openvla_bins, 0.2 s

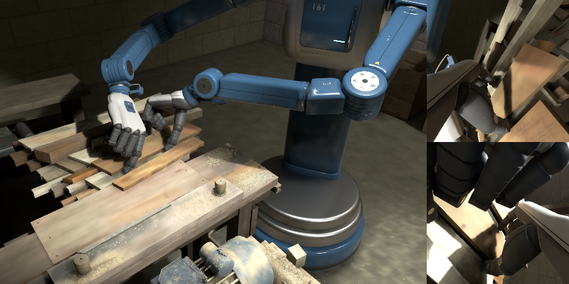R -297 51 1202, -41 90 17, 71 43 -56, 62, tips 21 9 177, 21 123 178, 9 62 105, -14 57 94, -30 56 85. L -188 -9 1299, -41 90 18, 71 43 -56, 63, tips 20 -9 177, 22 -124 178, 9 -62 105, -14 -57 94, -30 -55 85. Camera 771, 2 -84 -54

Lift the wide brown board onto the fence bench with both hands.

128 130 130 128 128 128 116 128 128 128 128 128 128 128 128 128 128 128 128 128 128 128 128 130 130 128 128 128 118 128 128 128 128 128 128 128 128 128 128 128 128 128 128 128
